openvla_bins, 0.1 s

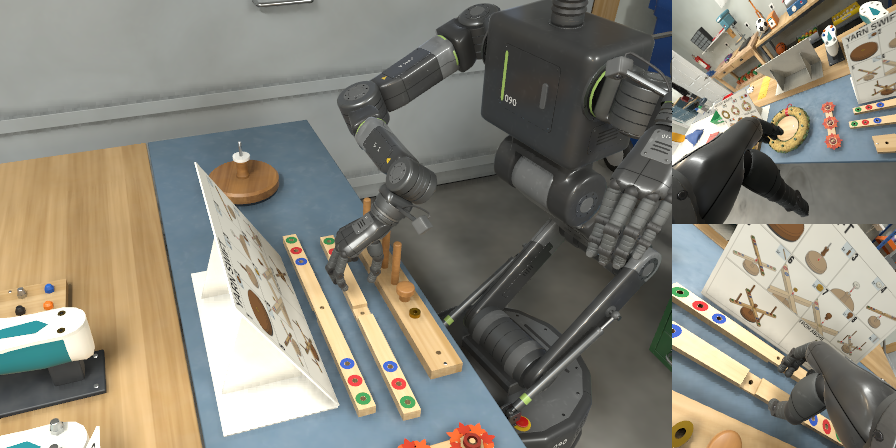R 40 106 1213, 0 82 58, -96 17 -23, 41, tips 15 19 125, 24 74 125, 7 75 125, -10 40 66, -21 39 60. L 361 8 803, -1 82 58, 70 -41 59, 96, tips 15 12 123, 21 -106 124, 4 -106 125, -13 -107 122, -28 -104 102. Base. Camera 852, 0 -82 -58

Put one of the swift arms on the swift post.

128 132 131 128 128 128 107 128 128 128 128 128 128 128 128 128 128 128 128 128 128 128 128 128 128 128 128 128 255 128 128 128 128 128 128 128 128 128 128 128 128 128 128 128 128 128 128
